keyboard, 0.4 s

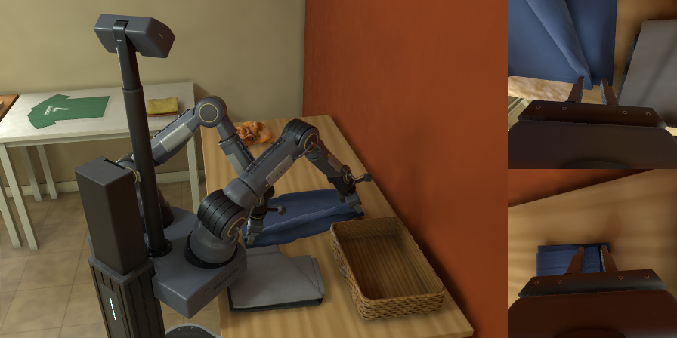R 374 1076 1541, 43 85 32, 19 27 -94, 31. L -41 1081 1366, -20 96 18, 4 19 -98, 31. Base. Camera 1111, -1 50 86, 100 3 0

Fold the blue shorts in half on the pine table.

R> a8 r19 w1 k4 e1 j1 z40 L> d7 r16 w4 k4 l2 z38
